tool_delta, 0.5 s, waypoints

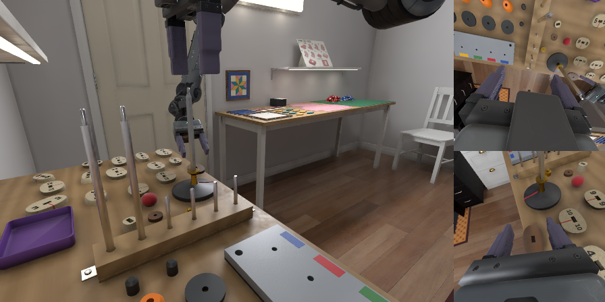R -107 232 722, 33 54 -77, -92 0 -40, 66. L -53 -14 384, 0 100 0, -55 0 83, 94. Base. Camera 297, 0 31 95, 100 2 0

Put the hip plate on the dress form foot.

R461502523501501500500 L500500500
